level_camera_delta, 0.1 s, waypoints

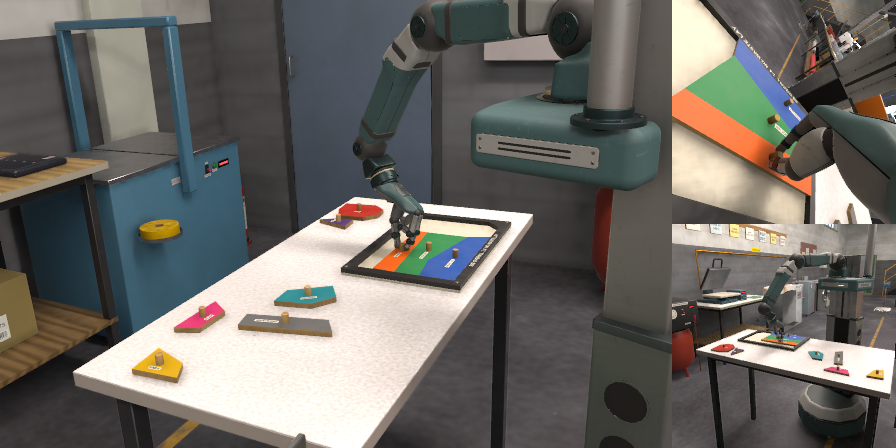R 125 533 1422, -16 97 -16, 76 1 -65, 2, tips 15 34 124, 16 57 125, 6 45 63. Base. Camera 1369, -2 32 95, 100 5 0

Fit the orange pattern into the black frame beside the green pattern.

R500500500500500500502t500498500i500502500m500500500 B500500500
